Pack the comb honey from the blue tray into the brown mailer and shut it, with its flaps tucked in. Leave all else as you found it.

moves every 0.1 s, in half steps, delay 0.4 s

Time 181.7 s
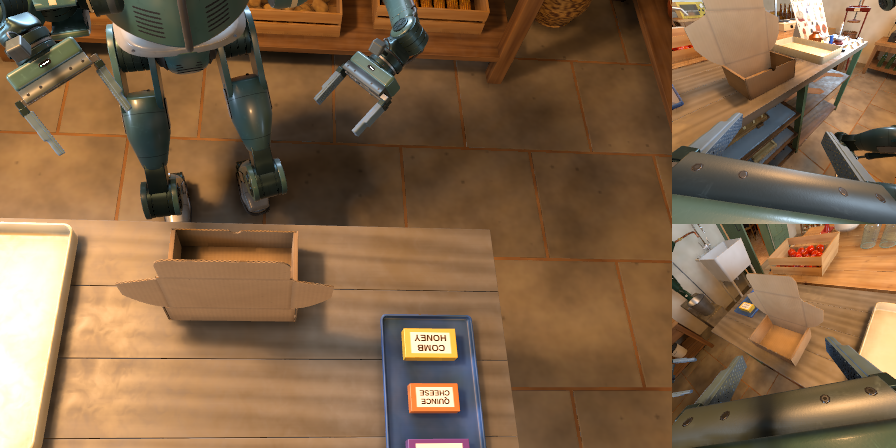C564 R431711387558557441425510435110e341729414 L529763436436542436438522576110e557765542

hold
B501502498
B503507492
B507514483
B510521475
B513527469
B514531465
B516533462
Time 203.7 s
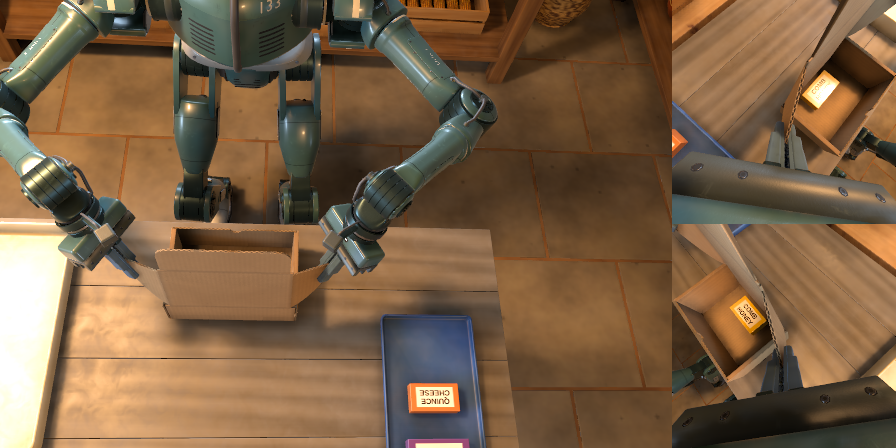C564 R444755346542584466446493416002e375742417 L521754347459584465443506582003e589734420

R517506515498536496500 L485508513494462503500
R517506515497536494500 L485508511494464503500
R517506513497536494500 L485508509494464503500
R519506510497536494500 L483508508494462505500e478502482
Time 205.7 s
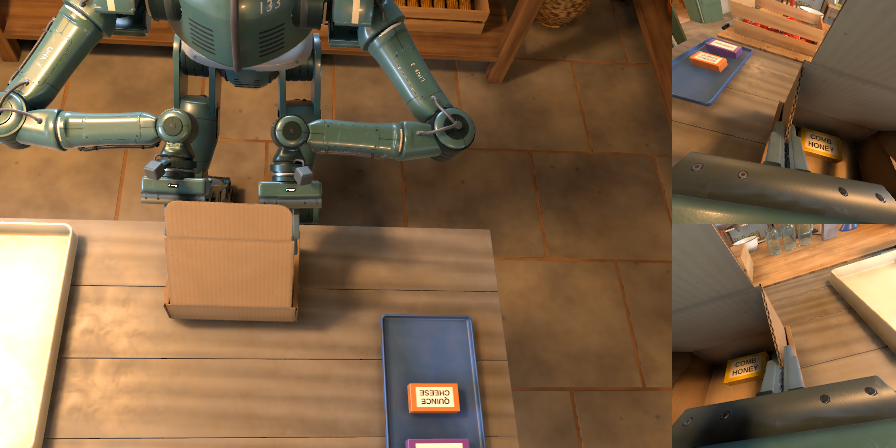C564 R456764359499546411400501502003e381738411 L508764360503548412400497495003e581740415

hold
L502500496
R500504502502498500523
hold
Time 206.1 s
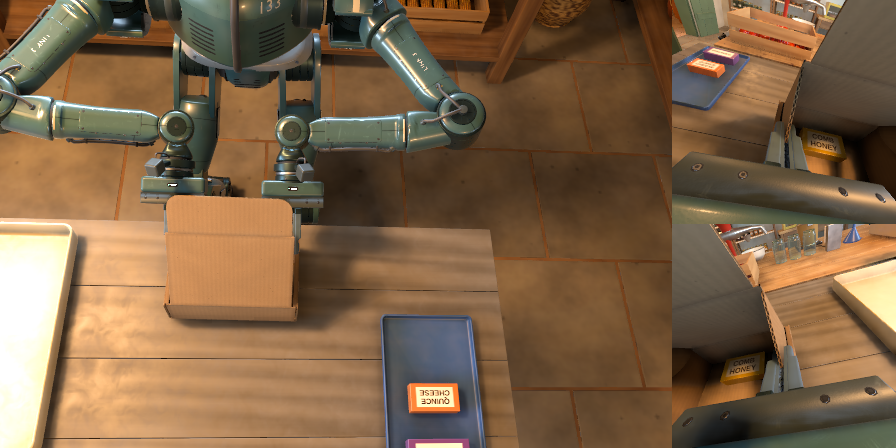C564 R456765360500543410400500500003e381730410 L508765361502544410400498497003e581731414

hold
hold
hold
R500500498
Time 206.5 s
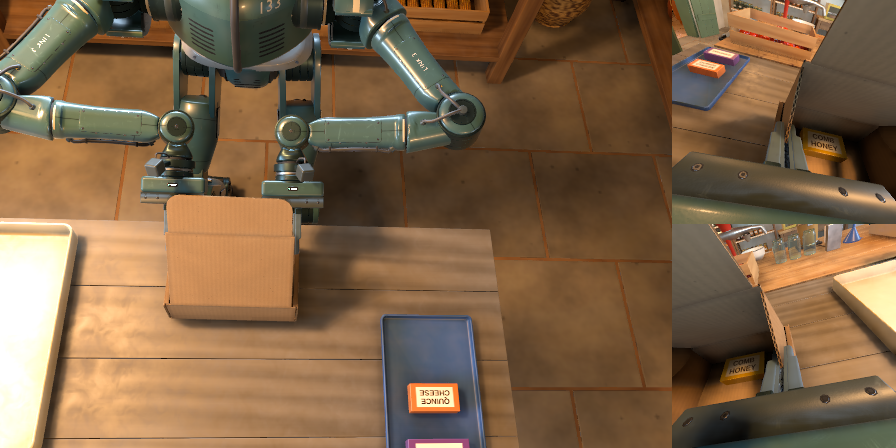C564 R456766360501543410400500499010e381730410 L508765361502544410400498497003e581731414

R500500504502500500500
R501498534508496499500
R498494564516490501500
R487490563520482504500
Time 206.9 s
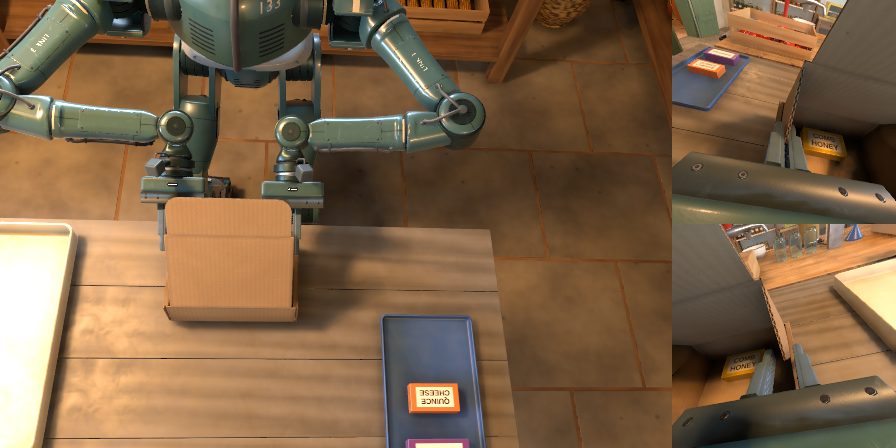C564 R456766360501543410400500499026e380730410 L508765360502544410400499497003e581731414

R474490542523476506500
R463488517523470506500
R458486500522468504500
R455486492520466504500
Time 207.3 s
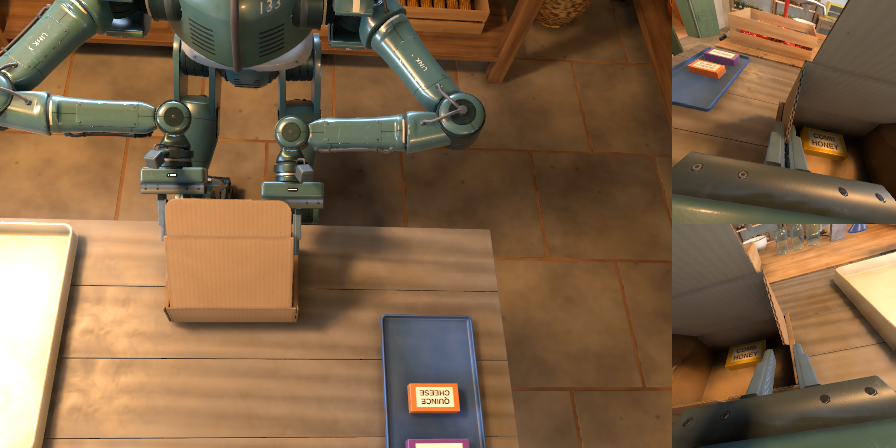C564 R455765369506551414400500494026e376728413 L509765360502544410400499497003e581731414

R457484490520466504540e446474573
R464476483516464505540e463476557
R476466476510462503540e477478540
R489458471504462504540
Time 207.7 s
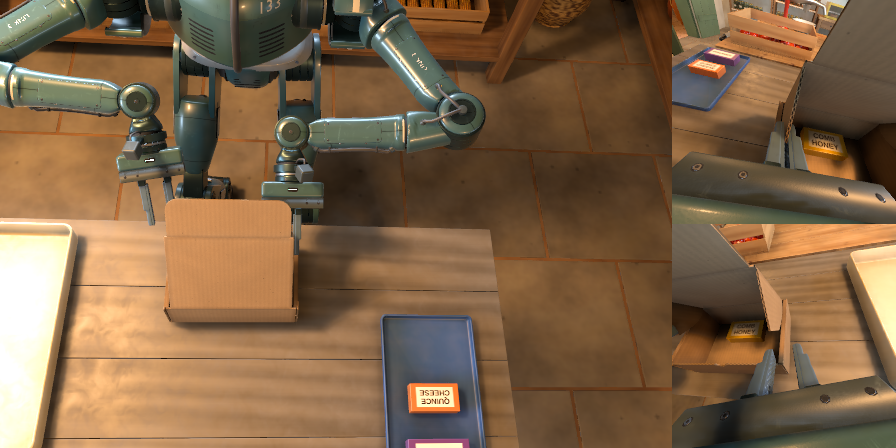C564 R447763372520565426404498472026e360722429 L509765360502544410400499497003e581731414

R499450466500462504540
R507446463498460502535
R507446461498460502500
R507446461496460502500
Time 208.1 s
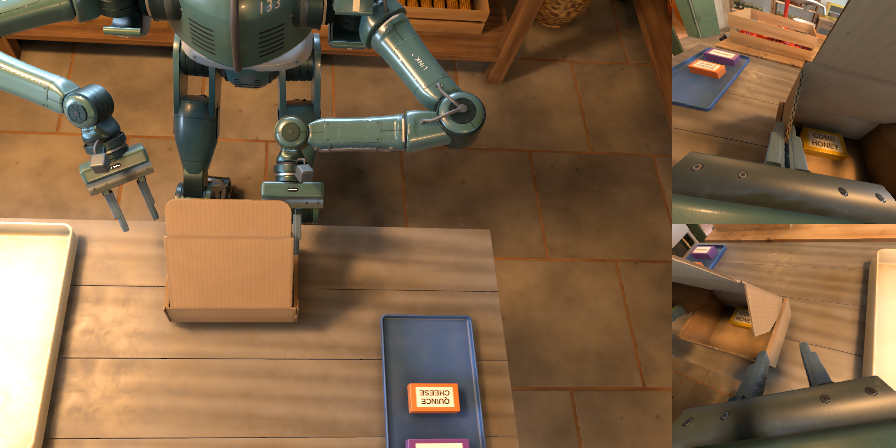C564 R440757368536572441415499448052e355717438 L509765360502544410400499497003e581730414

R507446463496460502500
R507446463496460502500
R507446463496460502500
R511448465496460502500
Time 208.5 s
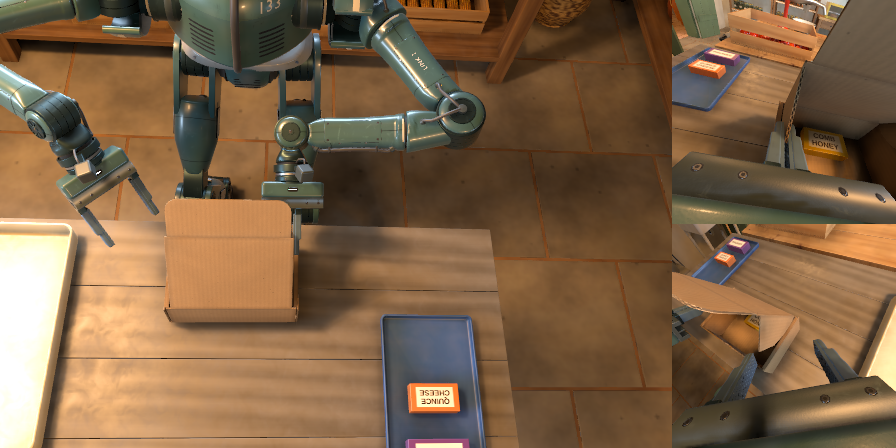C564 R441745360549573453433497426088e357715434 L509765360502544410400499497003e581730414

R519452466498460502500
R546458474498462502500
R575468481496464500500
R598482494496470500500e570480450
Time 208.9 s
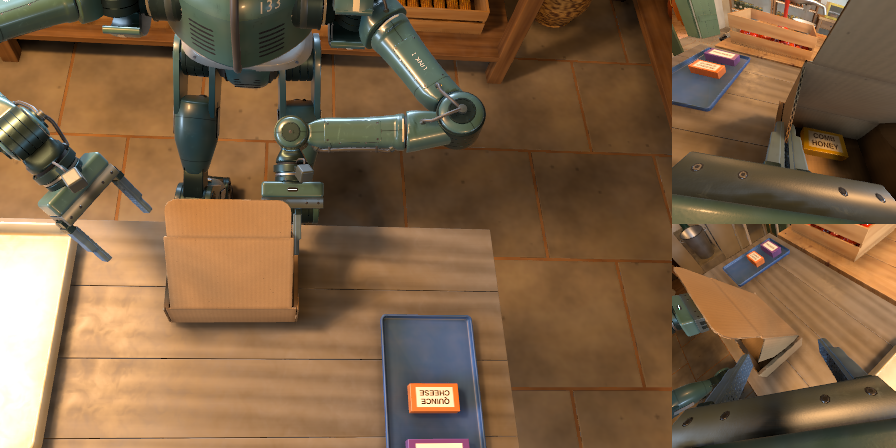C564 R443733353560573467457495410092e364713425 L509765360502544410400499497003e581730414

R609496503498478502500
R613502508498482502500
R611504508498484500500
R597504508498486500500
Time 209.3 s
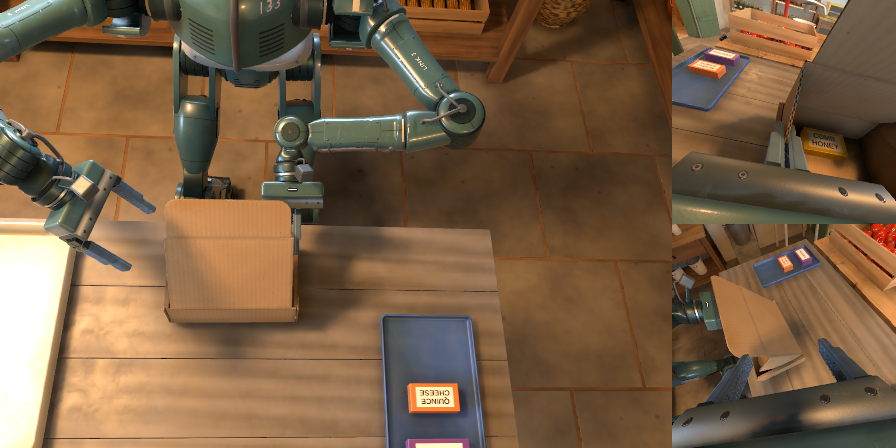C564 R455725348566573484484493402092e378710413 L508765360502544410400499497003e581730414

R577502505498490500500
R542502502500494500500
R514502501
R500500500
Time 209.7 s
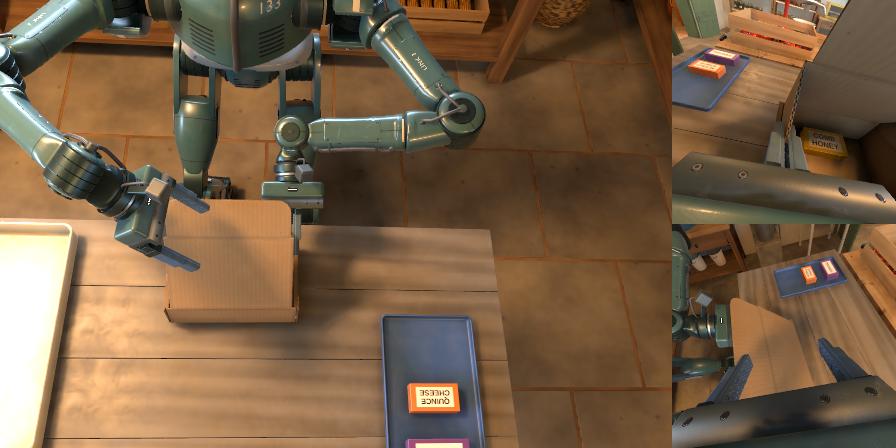C564 R479725350567574492498492400092e394708406 L509765360502544410400499497003e581730414

hold
R500504502
R500520518508498499500
R499538536518498500500
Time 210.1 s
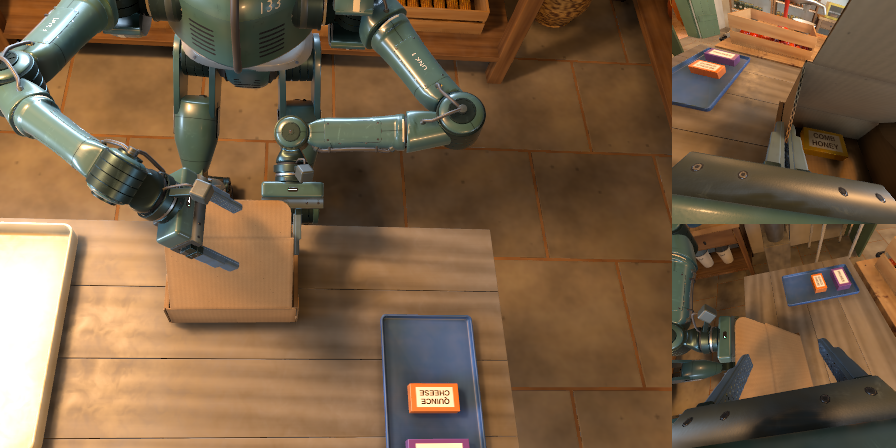C564 R487726351567574495502492400092e398708404 L509765360502544410400499497003e581730414

R497552538524498500500
R499558532526498502500
R498564520528498502500
R499566510530500501500
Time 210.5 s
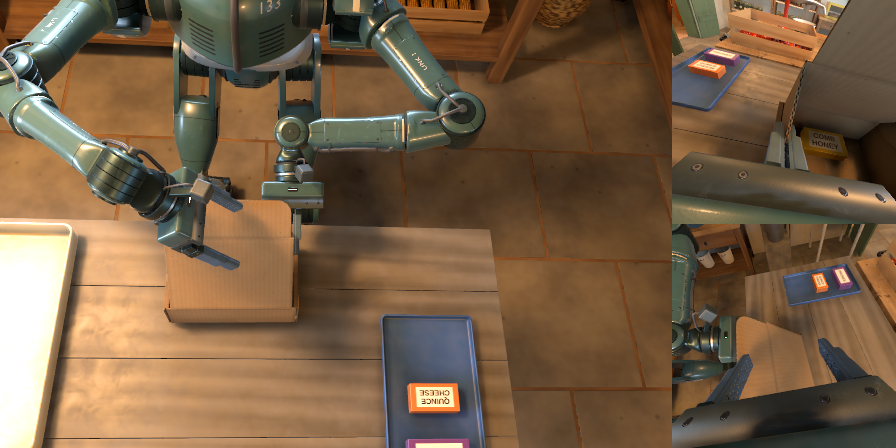C564 R487729353567574498502496400092e396710404 L509765360502544410400499497003e581730414

R500566498532500501500
R499564490534500503500
R500560480536500503500
R500552478534500503500
